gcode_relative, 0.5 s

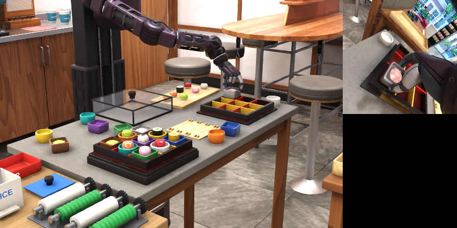R 605 91 72, 0 0 -100, 100 0 0, 54, tips 13 6 104, 20 72 105, 6 72 105, -8 36 47, -18 35 43. Base. Camera 1602 -1562 607, -59 74 -32, 78 62 -1

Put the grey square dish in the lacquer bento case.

G91 G1 X0.4 Y-0.4 Z-18.9 A-0.5 B-0.3 C0.0 S38.7
